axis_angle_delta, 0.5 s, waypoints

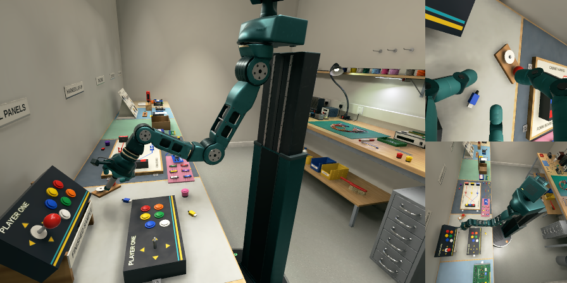R 585 -157 124, 30 -61 -73, -57 -73 37, 56, tips 0 -36 152, 31 18 153, -32 19 152. Base. Camera 639 679 553, -48 -81 -33, -87 50 4

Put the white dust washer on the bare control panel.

position: 4.2 -9.9 -1.5; rotation: -0.63 -0.36 -0.69 14.0; gripper: 5.6; thumb: 0.0 -0.1 0.0; index: 0.0 0.0 0.0; middle: 0.0 0.0 0.0
base: 0.0 0.0 0.0
